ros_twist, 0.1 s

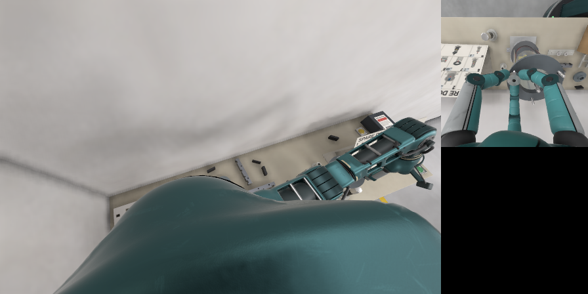R 105 -602 1117, 0 0 -100, 51 86 0, 19, tips 0 -19 152, 15 9 152, -15 9 152. Base. Head -20 62. Camera 91 -22 1701, 44 -16 -88, -34 -94 0

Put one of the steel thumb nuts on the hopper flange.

twist: {linear: {x: 0.000, y: 0.000, z: -0.027}, angular: {x: 0.00, y: 0.00, z: 0.00}}
gripper: {position: 0.004}
thumb: {thumb_x: 0.000, thumb_y: 0.000, thumb_z: 0.000}
index: {index_x: 0.000, index_y: 0.000, index_z: 0.000}
middle: {middle_x: 0.000, middle_y: 0.000, middle_z: 0.000}
cmd_vel: {linear: {x: 0.000, y: 0.000}, angular: {z: 0.00}}
head: {pan: 0.00, tilt: 0.00}
